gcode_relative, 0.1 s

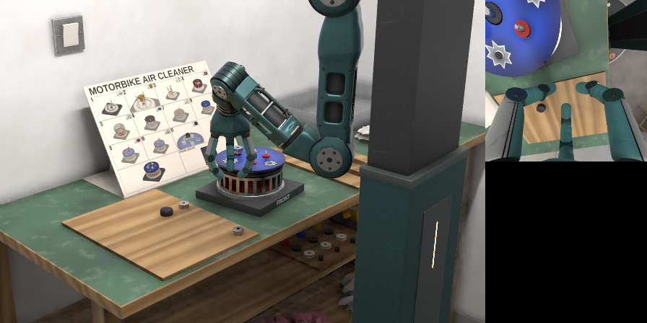R 322 45 925, 0 -1 -100, -68 73 -1, 38, tips 0 -28 152, 23 14 153, -23 13 152. Base. Camera -730 1197 1541, 62 -70 -36, -75 -66 0

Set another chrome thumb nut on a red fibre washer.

G91 G1 X-14.0 Y11.3 Z-13.0 A0.2 B-0.1 C0.4 S37.3
